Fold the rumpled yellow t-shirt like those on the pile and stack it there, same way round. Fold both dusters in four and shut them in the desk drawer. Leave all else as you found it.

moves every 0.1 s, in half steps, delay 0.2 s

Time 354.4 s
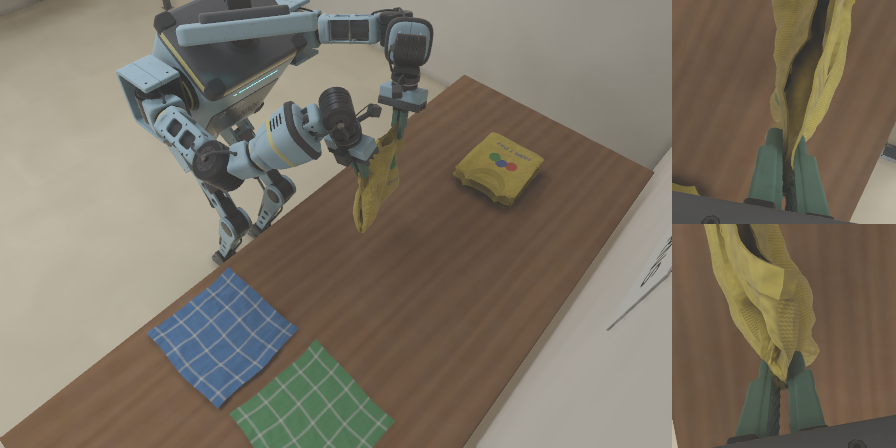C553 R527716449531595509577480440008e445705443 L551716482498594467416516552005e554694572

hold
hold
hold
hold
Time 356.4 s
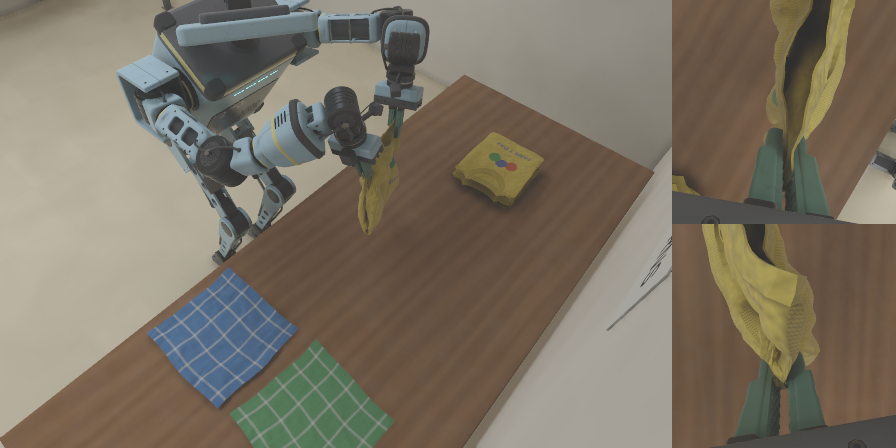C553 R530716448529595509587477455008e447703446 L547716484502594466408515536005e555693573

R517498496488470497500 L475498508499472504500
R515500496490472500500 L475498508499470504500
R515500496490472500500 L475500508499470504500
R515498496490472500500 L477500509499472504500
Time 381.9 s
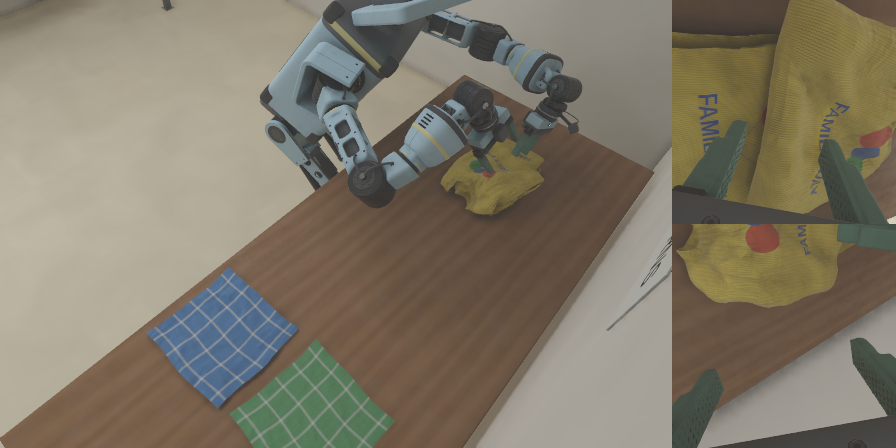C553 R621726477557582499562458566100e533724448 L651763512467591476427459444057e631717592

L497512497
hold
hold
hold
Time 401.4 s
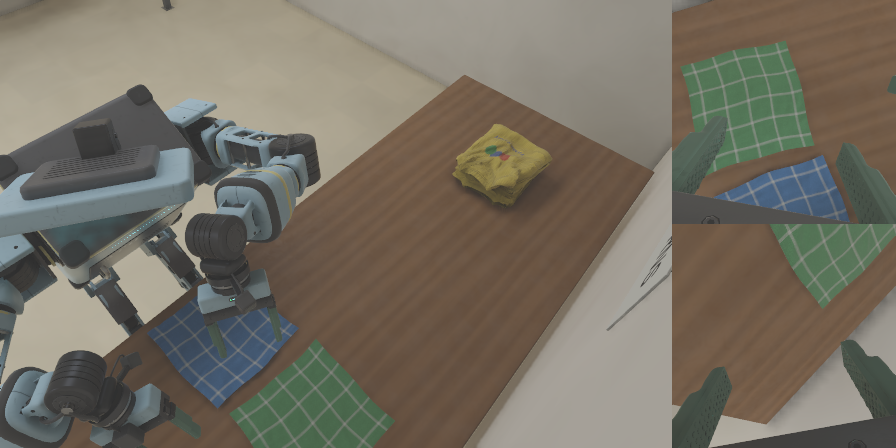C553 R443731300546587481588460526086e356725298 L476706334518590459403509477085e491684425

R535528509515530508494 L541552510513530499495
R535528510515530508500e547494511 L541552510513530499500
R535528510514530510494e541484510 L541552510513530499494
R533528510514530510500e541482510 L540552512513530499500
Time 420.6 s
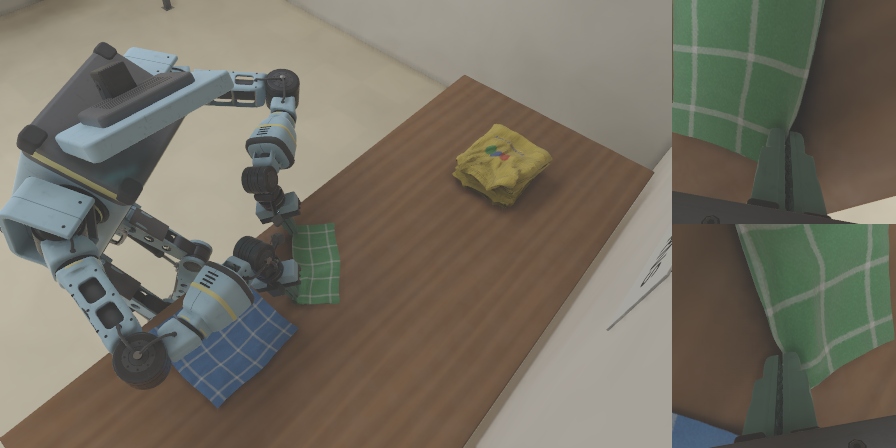C553 R486781402537593506593463501002e417734339 L485780453537593496407537496002e474720531

hold
hold
R500500500500500500510 L500500500500498500510
R500500500500500500508 L500498500500498500508
hold
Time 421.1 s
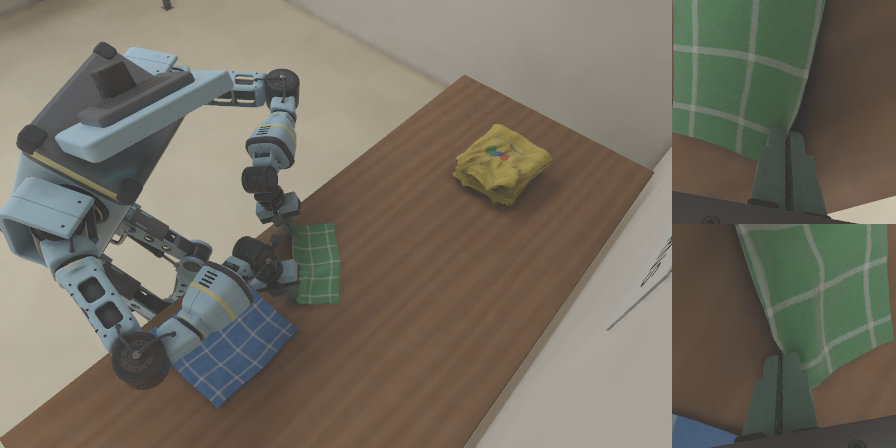C553 R486781402537593506593462501002e417733338 L485780453537593496407537496002e474720531

hold
R498498500500500500512 L498498500500500498512
R496496499 L496496501
R492496500498500500509 L490496500500500500516
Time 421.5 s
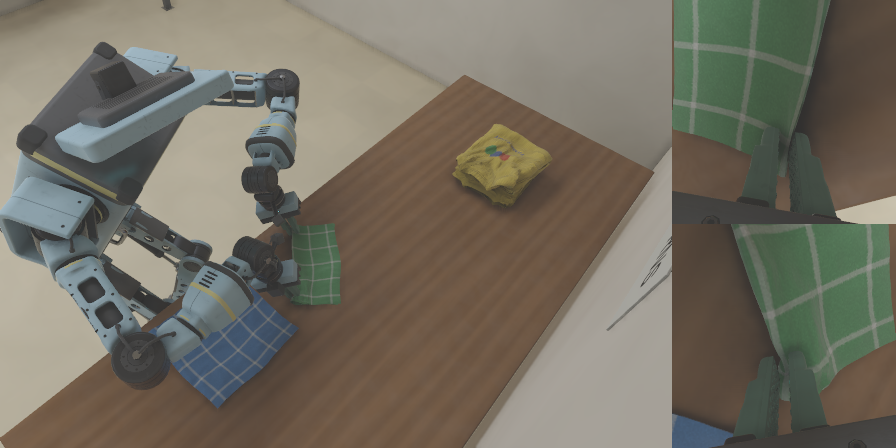C553 R486781402537593506593463501010e417733338 L485780453537593496407537495010e474720531

R485496501 L484498500
R480496499500500500500 L480496499
R474492498 L476492498
R471484499 L473484500
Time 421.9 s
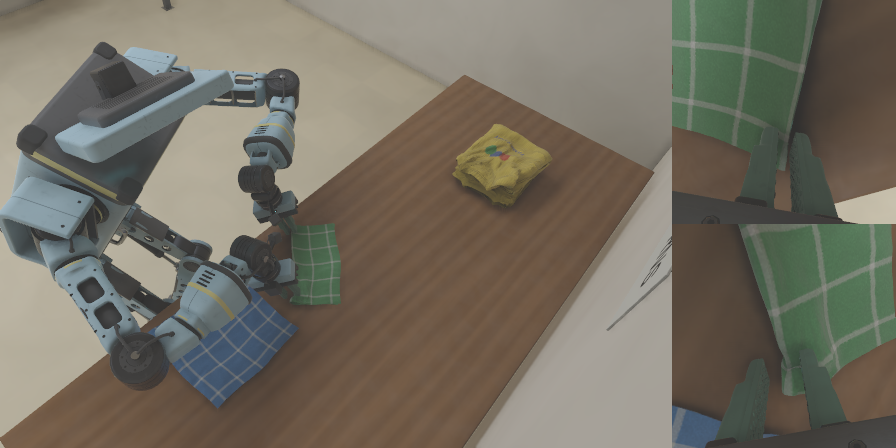C553 R483780402538593505593462501026e416733337 L482779453538593496407538495025e474720530

R473474500 L473474500
R482468500500502502503 L484468500500502502500
R496466499501504506500 L502466500501504506500
R508460500501504513500 L518460500501508513504
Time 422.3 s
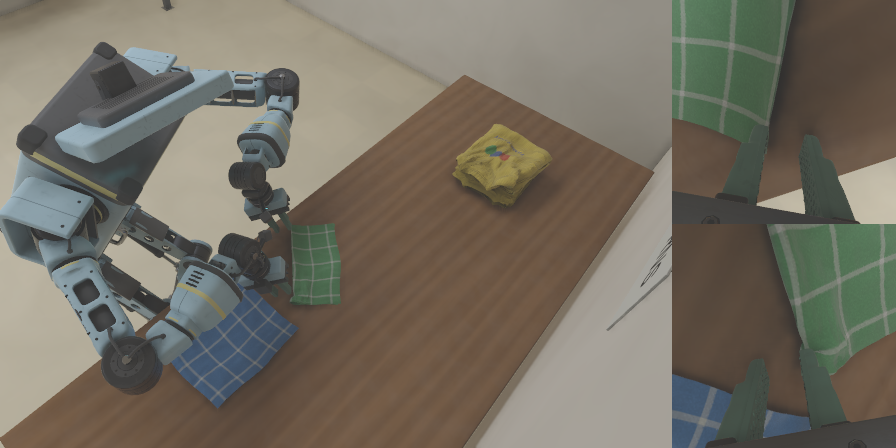C553 R477775402537593505593463500029e414731335 L476774453537593496407537496026e474718530

R515446499502506519500 L531448501502510519500
R516436500501508521503 L536436503501510521500
R516434500501510521500 L536432503499510520500
R515434499501510521500e531456524 L534434502500512518503
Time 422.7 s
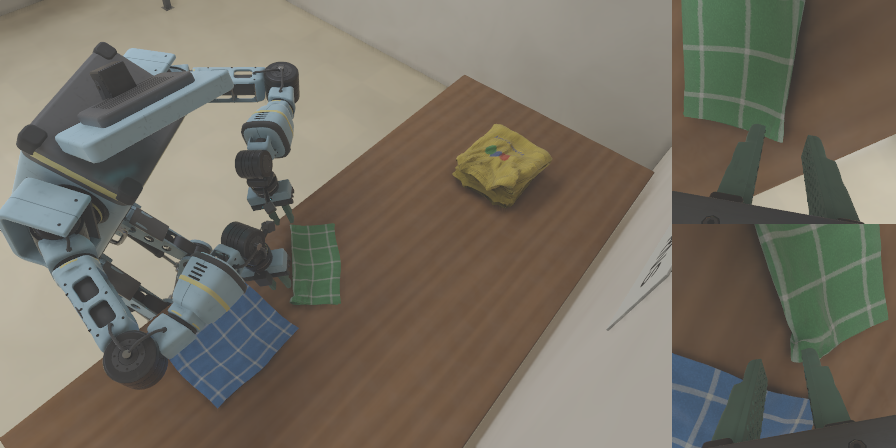C553 R480765401528596505596473496032e420725339 L481764453527596495404527501030e474712533

R516432500501510521500 L536434503502512519500
R515440499500508516500 L532440504502510519500
R511456498501506513500 L524454502501508515500
R506474499500504508503 L515474499
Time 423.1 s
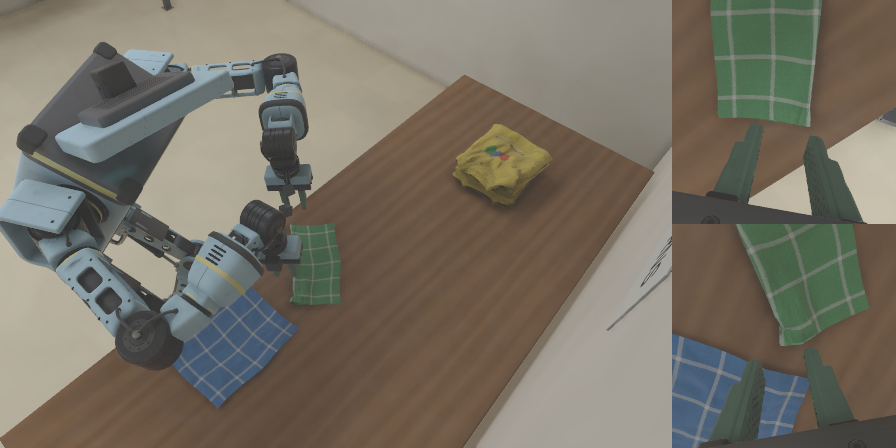C553 R483750401513599504599488489032e426716345 L489750454512599494401512510033e473707532

R504488501 L506488499500502502500
hold
hold
hold
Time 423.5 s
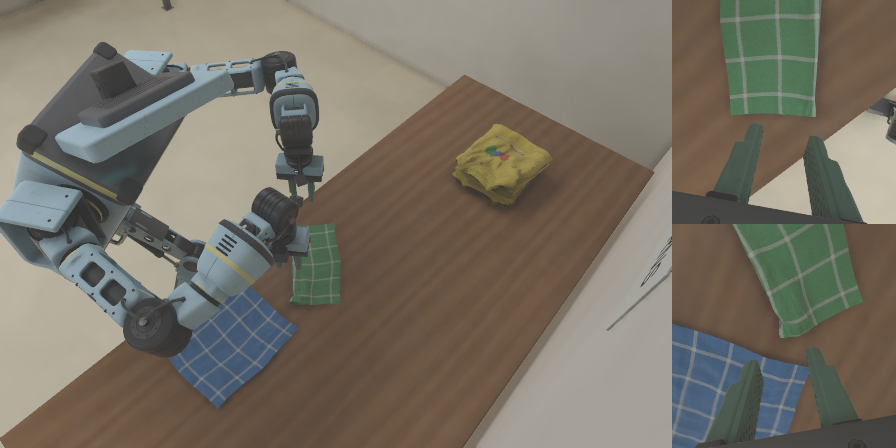C553 R484745401508600504599493487035e428714347 L491745454506600493401507513033e473706532

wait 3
B500500499
B500499492
B498498480
B496497467
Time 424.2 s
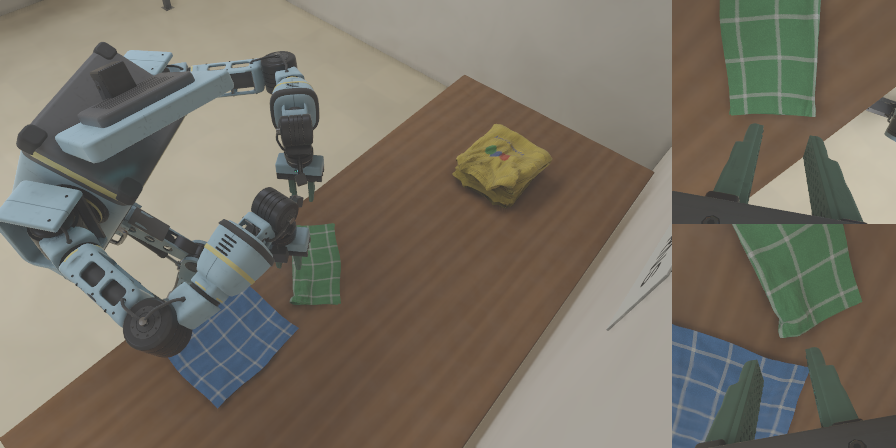C553 R484745400508600504599493486035e427714346 L491745453506600493401507514033e474706530

B495497454
B494496443
B494495435
B493495430
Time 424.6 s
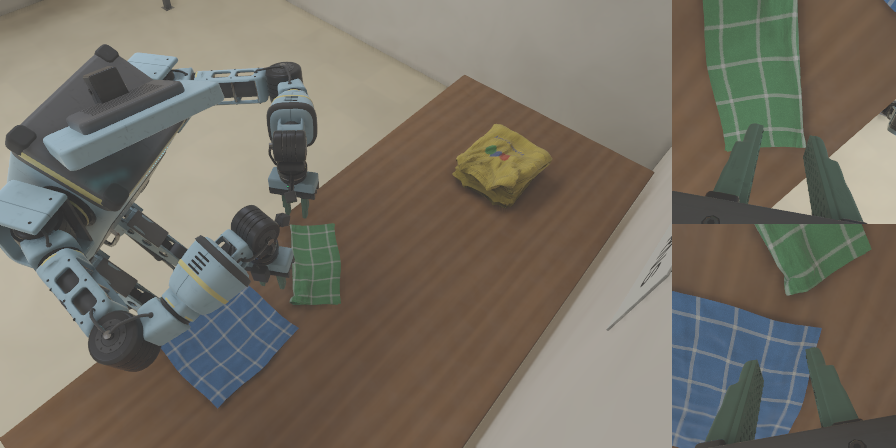C553 R471745383509600503596493473035e408714337 L486745434505600492404507527033e479706514

B492495427
B492495427
B493495431
R500500500 B494495437
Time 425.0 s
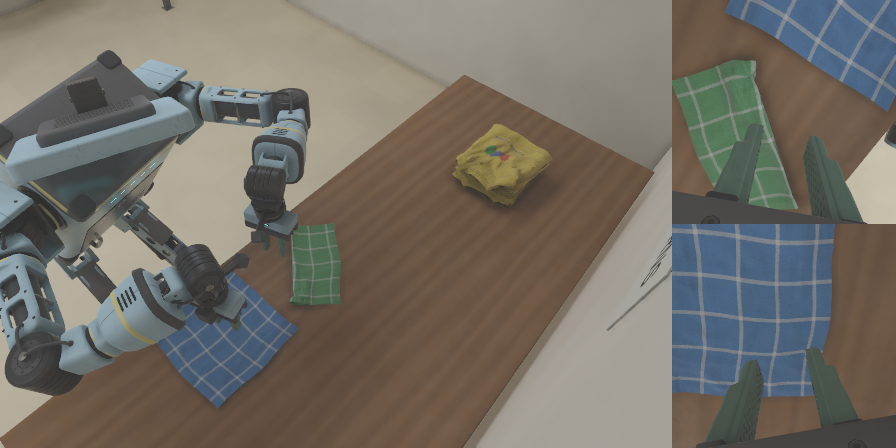C553 R446745359509600501588492452035e375714328 L471745406503600492412507547033e483706485

B495496445
B495497455
B496498468
B498499482
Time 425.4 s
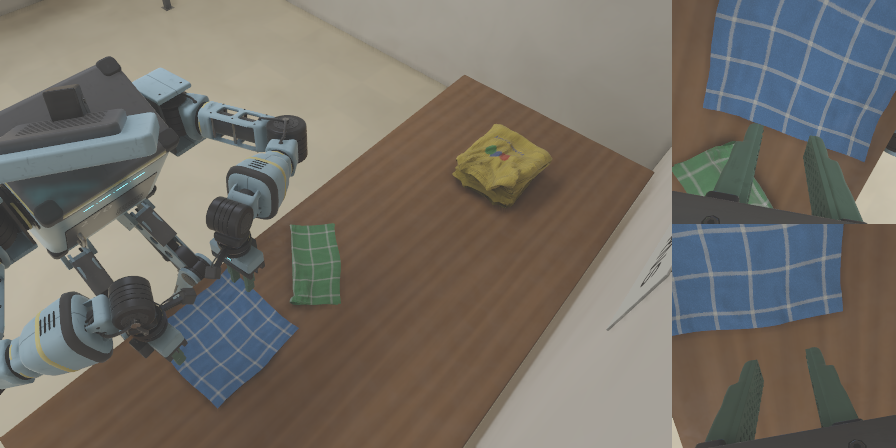C553 R422745343509600500577492437035e348714326 L455745385502600491422507563033e481706462

hold
hold
hold
hold
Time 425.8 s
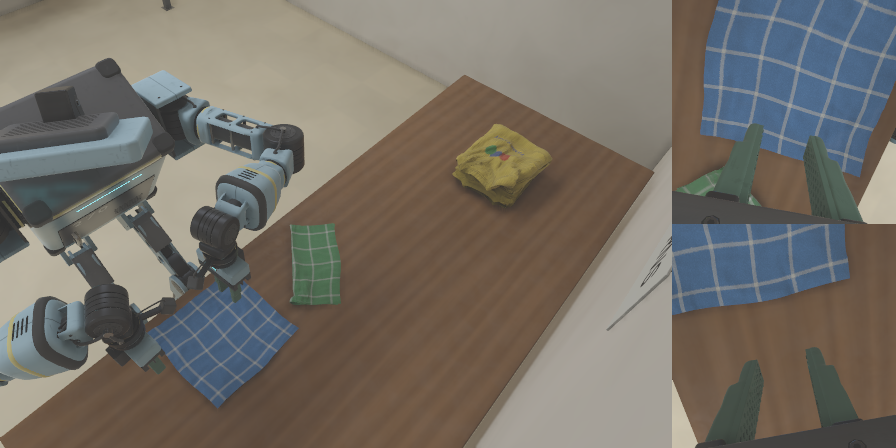C553 R419746342509600499576493436035e343714326 L454745383502600491423507564033e480706458

hold
hold
hold
R504516509 L506516510
R507536522501502502497 L512536519501502502500
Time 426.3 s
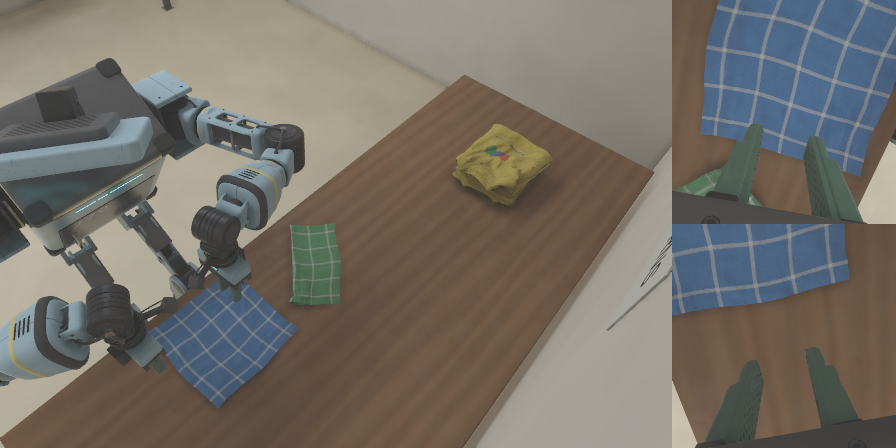C553 R419745342509600499576493436035e343714326 L453745383502600491423507564033e480706458

R512556534503504505500 L518558527503504503500
R517568541505504505500 L524572535505504503497
R518576545505504505500 L525576539505504505500
R518572545505504503500 L524574539503504505500
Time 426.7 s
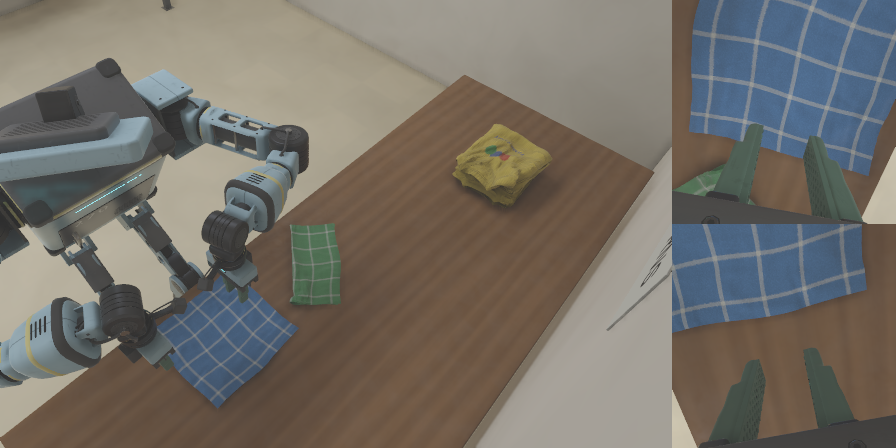C553 R422757349506600501575496434032e346720328 L457756389500600493425504566030e484712464

R513558538503502503500 L519562531503504503500
R510542525501502502500 L513544524
R505522514 L507522512
hold
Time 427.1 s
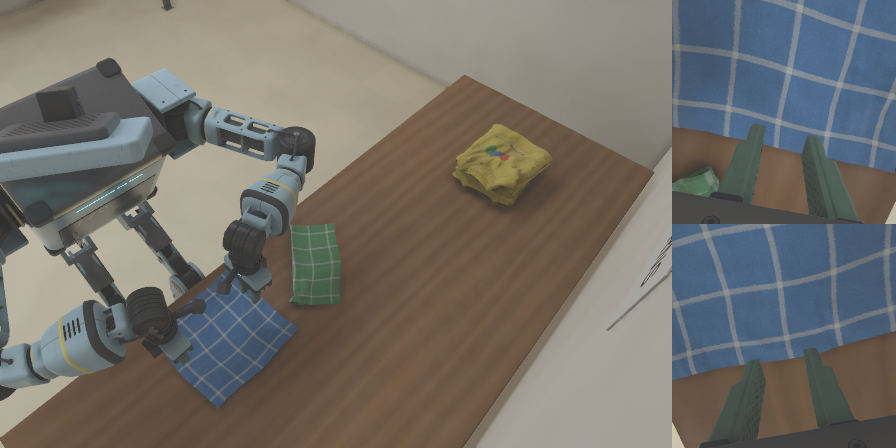C553 R425770357504600503573500432032e351727330 L462770396497600496427500568030e486720471

hold
hold
R500508498e500498500 L500506500
R500516498e498500500 L500514498
R501524496 L500524498
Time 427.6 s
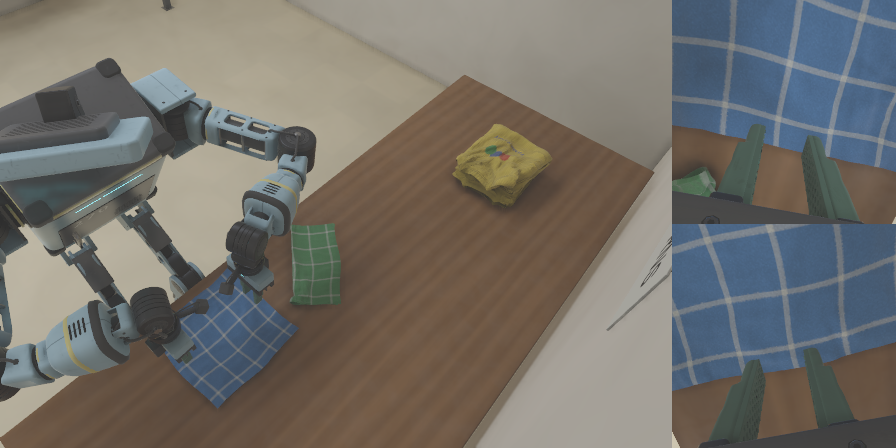C553 R425771358504600503573500432032e351727330 L462771396497600496426501568030e486720472

R501532496 L502528499
R501534496 L502530499
R500532498 L500530500
R500526498 L500524500
